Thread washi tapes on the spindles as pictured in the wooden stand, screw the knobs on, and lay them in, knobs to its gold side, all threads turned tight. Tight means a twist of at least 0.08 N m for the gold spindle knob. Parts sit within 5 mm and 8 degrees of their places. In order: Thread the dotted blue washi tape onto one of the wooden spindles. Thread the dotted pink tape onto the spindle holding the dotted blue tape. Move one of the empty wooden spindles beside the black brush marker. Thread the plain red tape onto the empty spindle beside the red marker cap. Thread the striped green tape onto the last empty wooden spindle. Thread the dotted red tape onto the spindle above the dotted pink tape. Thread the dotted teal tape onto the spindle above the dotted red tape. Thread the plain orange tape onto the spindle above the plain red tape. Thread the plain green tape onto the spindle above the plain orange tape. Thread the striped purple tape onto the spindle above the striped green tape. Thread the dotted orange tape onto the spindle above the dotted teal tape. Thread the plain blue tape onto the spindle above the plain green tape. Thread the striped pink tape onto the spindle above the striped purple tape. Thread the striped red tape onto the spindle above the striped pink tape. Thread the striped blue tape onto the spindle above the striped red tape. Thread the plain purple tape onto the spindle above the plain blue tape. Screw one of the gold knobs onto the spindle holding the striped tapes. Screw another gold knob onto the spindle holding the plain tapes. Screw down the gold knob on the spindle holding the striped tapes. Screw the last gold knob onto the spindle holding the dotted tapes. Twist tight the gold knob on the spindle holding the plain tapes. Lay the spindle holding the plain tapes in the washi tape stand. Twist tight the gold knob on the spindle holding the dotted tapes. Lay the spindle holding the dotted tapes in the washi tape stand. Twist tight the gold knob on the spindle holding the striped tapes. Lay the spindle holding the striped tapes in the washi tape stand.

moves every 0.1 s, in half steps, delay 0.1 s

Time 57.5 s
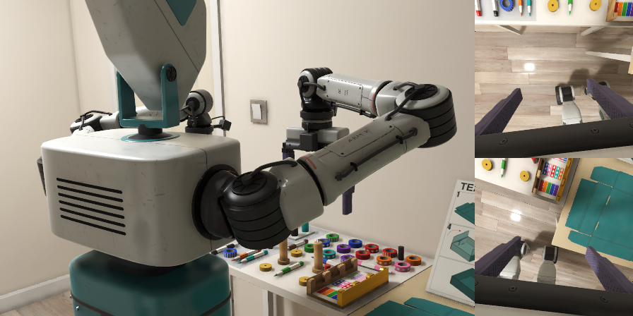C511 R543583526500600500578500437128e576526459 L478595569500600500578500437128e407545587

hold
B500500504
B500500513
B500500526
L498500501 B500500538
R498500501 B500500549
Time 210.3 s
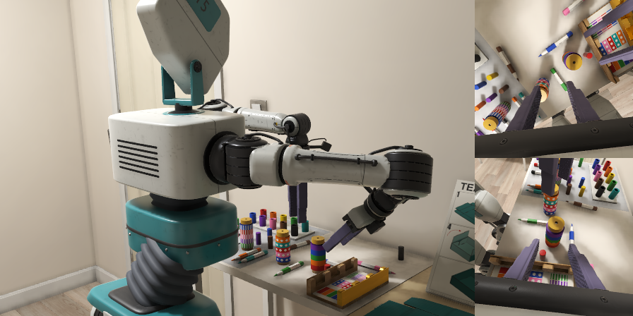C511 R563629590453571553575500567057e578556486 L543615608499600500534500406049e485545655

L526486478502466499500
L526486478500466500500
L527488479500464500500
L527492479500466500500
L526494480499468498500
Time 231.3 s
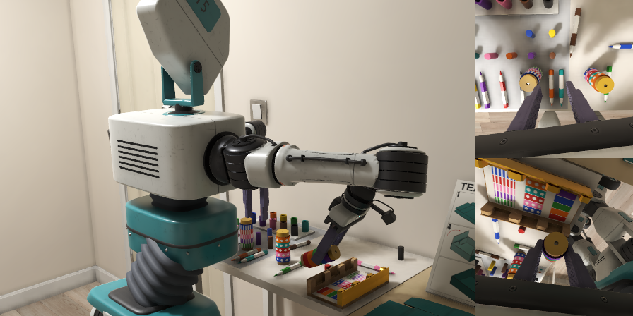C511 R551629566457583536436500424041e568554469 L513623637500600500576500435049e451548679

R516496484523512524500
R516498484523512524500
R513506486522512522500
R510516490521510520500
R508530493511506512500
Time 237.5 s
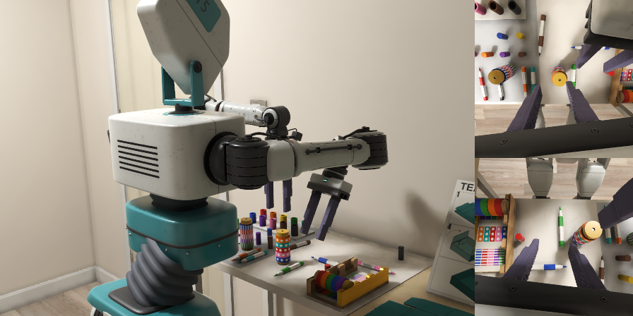C511 R550629609459588475448500585058e576557552 L530612619500600500577500436049e472542667

R485498534490528519500
R484498532493528520500 L500500500
R486500531493526520500
R488502523496520516500
R487504514497514511500
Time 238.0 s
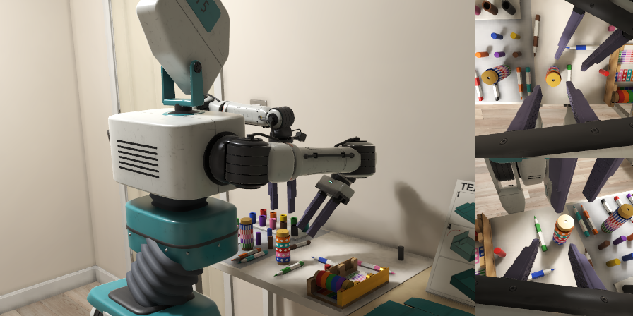C511 R546628618436575481472500596058e571564559 L531612617500600500577500436049e474542666

R494502506499508505500
hold
hold
hold
R487512498502500499500
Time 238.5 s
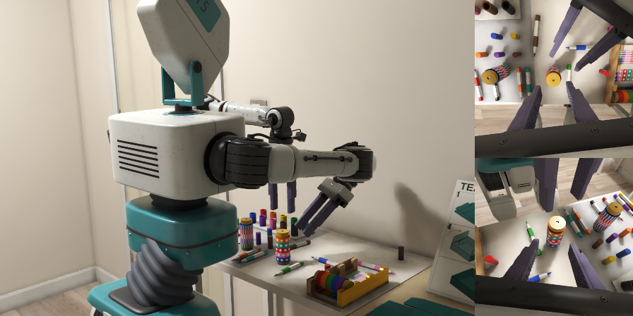C511 R544629620431571485479500598058e570566559 L531612617500600500577500436049e474542666

R472524495 L500502500500502500500
R466532494501500502500 L497512499
R469532495 L497526499
R468532493 L498540501
R468532493 L500550500
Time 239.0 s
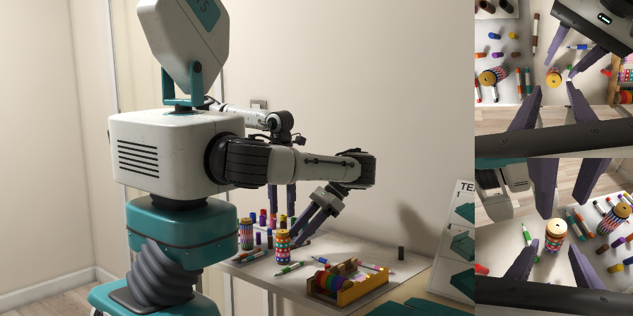C511 R537636618431571485479500598058e571570557 L531616617500600500576500435049e474544666

R468534493 L500554500
R471532494e500508496 L500552500e505518497
R479522496 L500536500
R487512498 L500518500
L500508500
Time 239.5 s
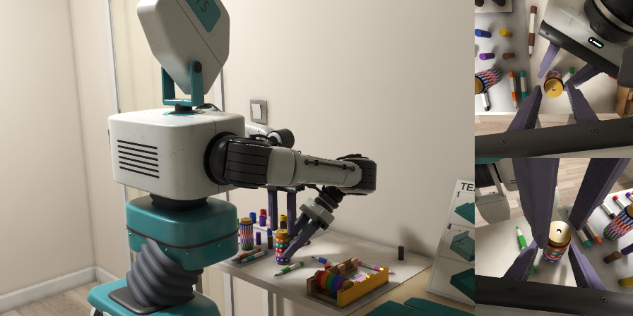C511 R529644617431571485479499598058e571573555 L531628617500600500576500435049e475550666

hold
hold
R500500500500500500478 L500498500501500502476
hold
L500500500
hold
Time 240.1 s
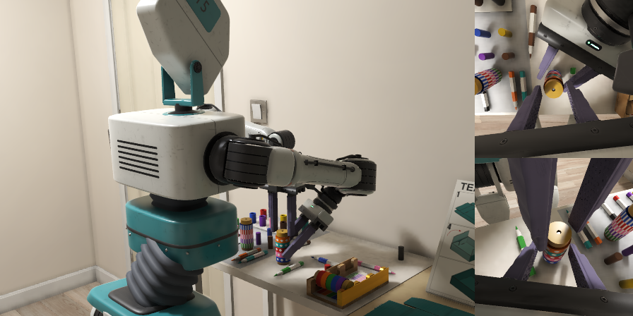C511 R529644617431571485479499598058e571573555 L531629617499600500576501435043e476550666

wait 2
R500500500500500500494
R498504501 L500506500
R497508499 L500510500500504500500
R497510499 L500510500500530500500
L500510500500560500500
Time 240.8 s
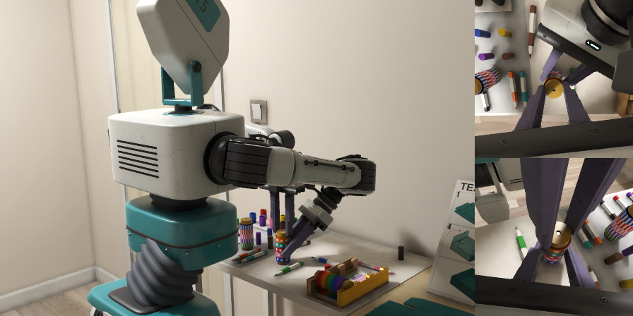C511 R529644617431571486479499598041e571573555 L531629617499600500575501434035e475550666

L500510500500574500500
L500510500500576500500
L500510500500574500500
R496508498 L500510500498570501500
R497504499 L499506498498546501500
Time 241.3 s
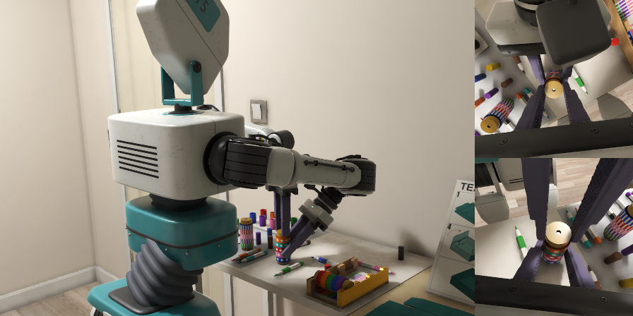C511 R529644617431571486479499598041e571574555 L531629617500600501516501401035e475551666

R499500498 L499502498500518500513
L500500500500504500500
hold
R500500500 L500500500
hold
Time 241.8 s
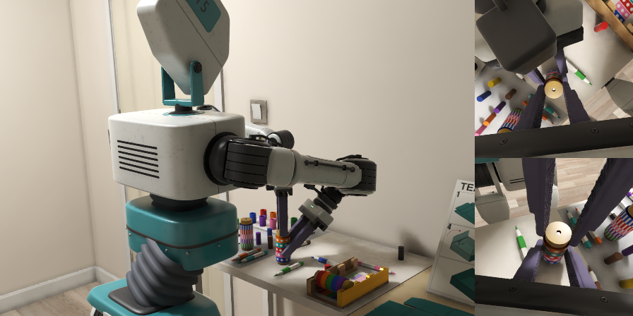C511 R529644617431571486479499598041e571573555 L531629617500600500503500400038e475551666

hold
L500498500
L500488500
L500472500
L500450500
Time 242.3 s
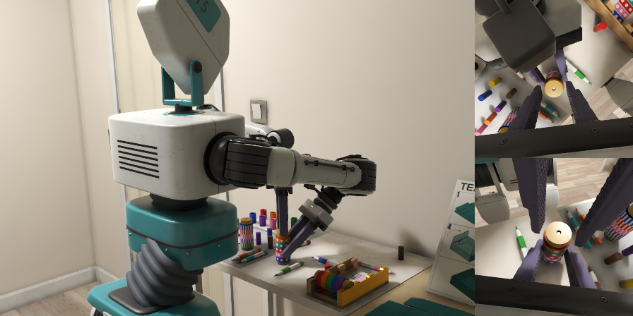C511 R529644617431571485479500598041e571573555 L531626617500600500503500400048e475549666

L500434500
L500438500
L500454500
L500474500
hold
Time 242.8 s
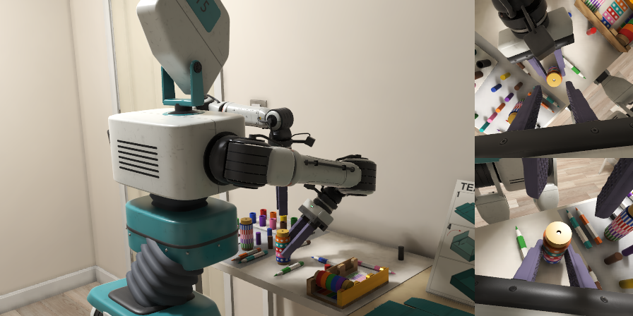C511 R529644617431571485479500598041e571573555 L531612617500600500503500400048e474542666

hold
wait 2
L494502506500494500500
L486502515498484501500
L478498526498474501500
R500496500 L475496533500468500500
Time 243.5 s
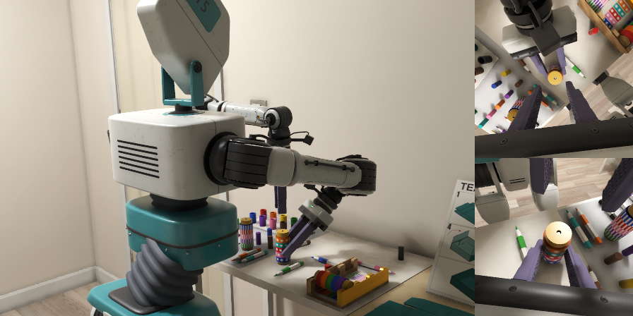C511 R529644617431571485479499598041e571573555 L530612618500600500508500400048e472542667

R500484500499498498500 L472496535500466500500e461490525
R502472499500494496500 L470498536500464500500e458490524
R504466495503484489500 L468498537500464500500
R508466493506476483500 L471496538501464502500
R511468491507472480500 L471496538501464502500
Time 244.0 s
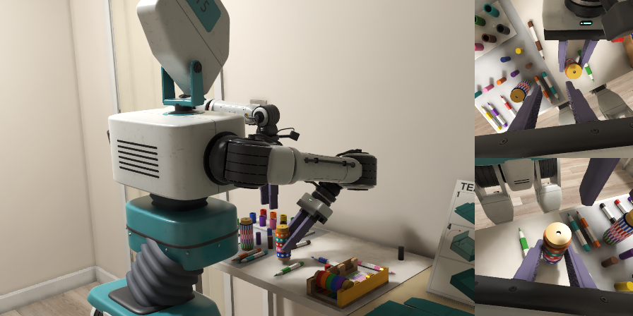C511 R530639616435574482473500596041e572569556 L522611628500600500541499409048e461541674

R514470488507472480500 L470496536500464500500
R516470484508472482500 L470498536500466500500
R518472480511470482500 L470498536500466500500
R522476478511470482500 L471498538501464502500
R524480477511472482500 L471500538501464502500
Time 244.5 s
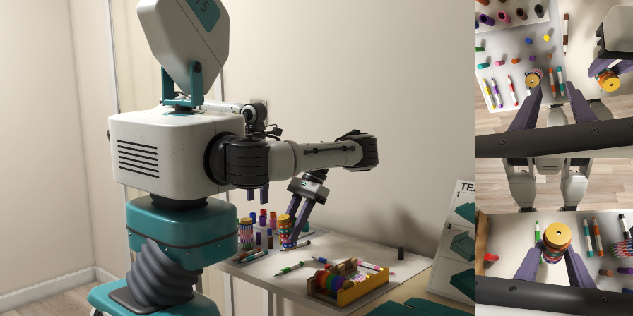C511 R534631612457586474448500585041e573558557 L513610638500600500569499428048e449541679

R525484476513472483500 L470502536500466500500
R524486474514472485500 L471504533500466500500
R526488473514472485500 L479508524500472500500e471498505
R526492473515472486500 L488512516501482502500
R526496473515472486500
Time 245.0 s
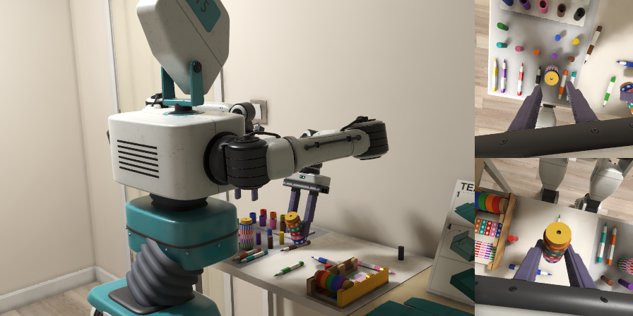C511 R541626605481596478424500565041e577549547 L505611648500600500589500455048e438541682

R526498473516470488500 L498502501500498500500
R525498476517470490500
R525498476517472490500 L500500500
R525498476520472491500
R524500474518472492500
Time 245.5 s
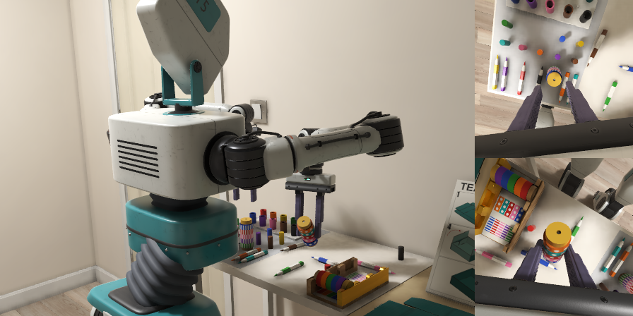C511 R548626598495599490410500544041e581546537 L505612649500600500590500457048e437541682

R524500474519472493500
R523500475520472495500
R521498476520472495500
R521498476520472495500
R521500476521472497500
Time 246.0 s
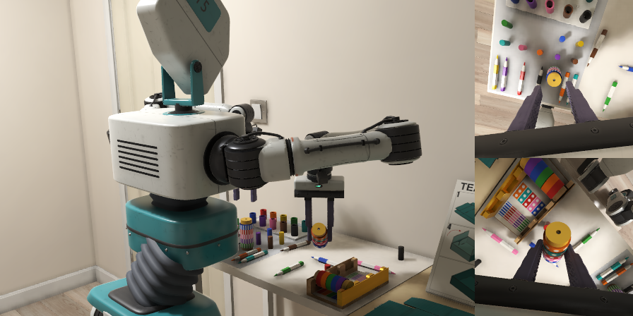C511 R555625591502599512401500515041e584548512 L505612649500600500590500457048e437541682

R520500475521472500500
R518500476522472501500
R519500477522472501500
R518500476520470502500
R515502475521470504500
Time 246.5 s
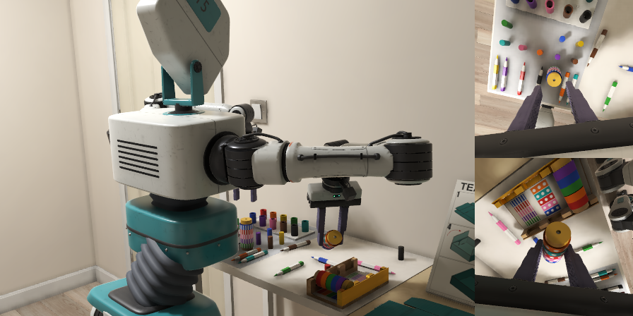C511 R561626584495594533401500487041e578552487 L505612649500600500590500457048e437541682

R515504475521472504500
R515506475521472504500
R516510477520470507500
R515514478519470510500
R510518478519470510500
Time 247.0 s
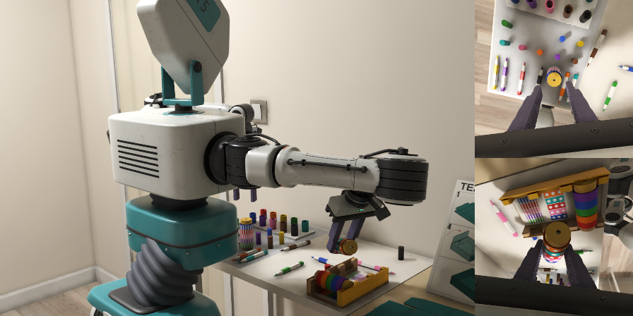C511 R565628577479585548408499460041e570556471 L505612649500600500590500457048e437541682

R507520480518470508500
R503524485518470511500
R501528490516472512500
R499524494514478508500
R496516498509484504500
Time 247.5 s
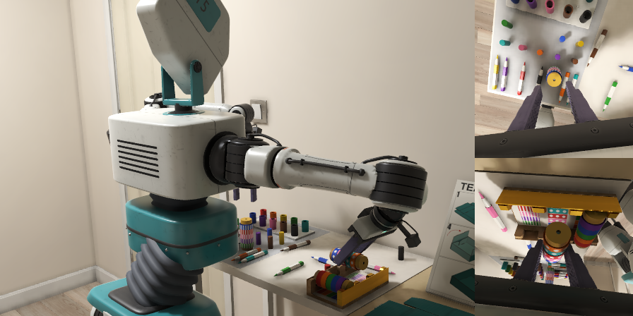C511 R567634573457573552422499437041e570558472 L505612649500600500590500457048e437541682

R497506499504492502500
hold
hold
R499514503502500499500
R500526504
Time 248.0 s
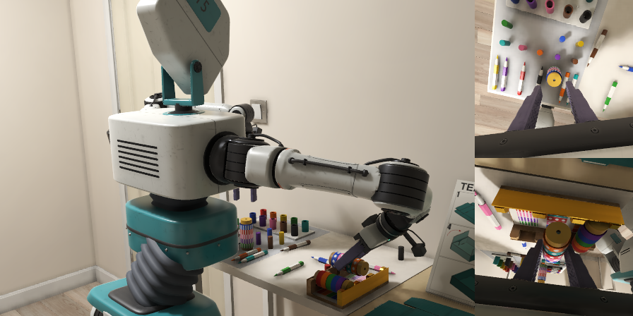C511 R566636573453571552426500433041e571559474 L505612649500600500590500457048e438541682

R499524503
R500516500
R500514500e506500510
R500514500e506500510
R500512500e504502507
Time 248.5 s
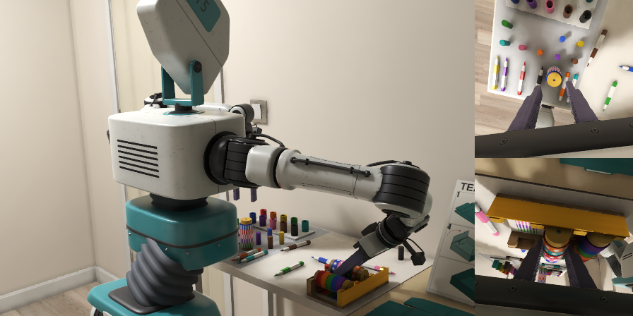C511 R566641573453571553426500433041e572560476 L505612649500600500590500457048e438541682

R500512500500500500510
R500508500500500500508
hold
hold
hold
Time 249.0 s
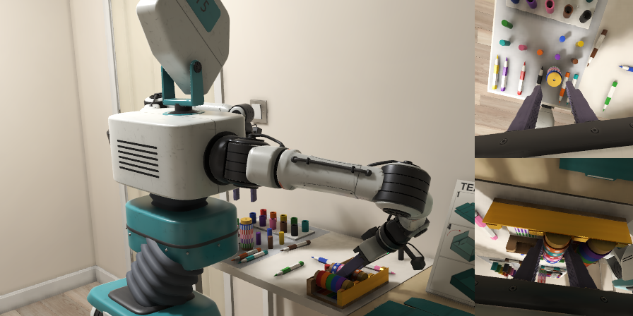C511 R566644573453570553426500433044e573561477 L505612649500600500590500457048e438541682

hold
hold
hold
R500478500
R498458501500498500500
R495450503495492496500
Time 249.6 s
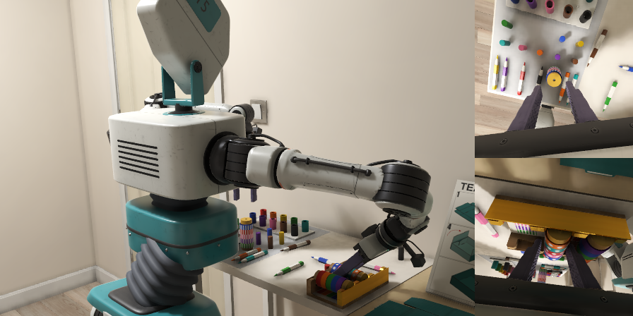C511 R566641574453570553426500433049e572560476 L505612649500600500590500457048e437541682

R490452506492482491500
R481468511489476488500
R474484515488472486500
R472492519488470484500
R472496519488470484500
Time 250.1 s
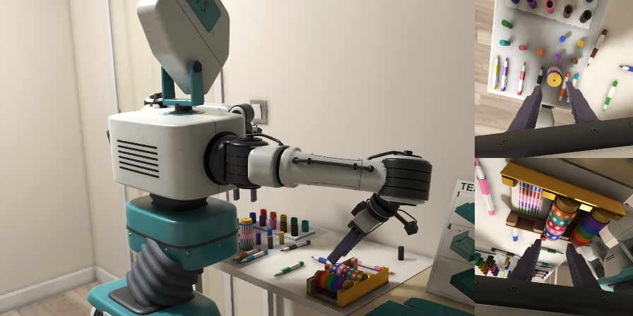C511 R561632576452580536441501419049e575557481 L505612649500600500590500457048e438541682

R473498521488470484500e526486561
R473498521490470483500e523482560
R471498522493470483500e519486561
R473500521494470482500e516488563
R474500522495470480500e513486562
